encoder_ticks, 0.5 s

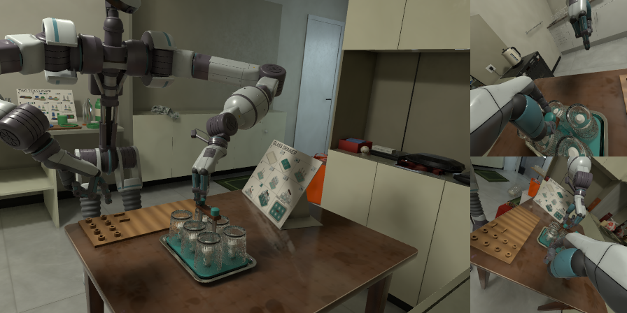R joints 83 62 -86 108 106 -55 -56, 568 -212 194, 0 -1 -100, -1 100 -1, 0, tips 44 96 117, 40 136 150, 7 50 80. L joints 96 59 -108 119 51 -34 35, 593 140 176, 3 -5 -100, -72 69 -6, 9, tips 22 -39 153, 24 -80 154, 9 -55 87. Torso joints 536. Base. Camera 1494 -330 572, -81 53 -24, 53 85 7
2997,2756,1066,3279,3255,1425,1409,0,44,96,117,40,136,150,7,50,80,3137,2714,823,3403,2626,1657,2449,9,22,-39,153,24,-80,154,9,-55,87,536,0,0,2048

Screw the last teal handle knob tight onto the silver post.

2997,2755,1066,3279,3255,1424,1409,0,44,95,117,40,136,150,7,50,80,3137,2714,823,3402,2626,1658,2448,0,15,-49,151,30,-69,152,9,-55,87,536,0,0,2048
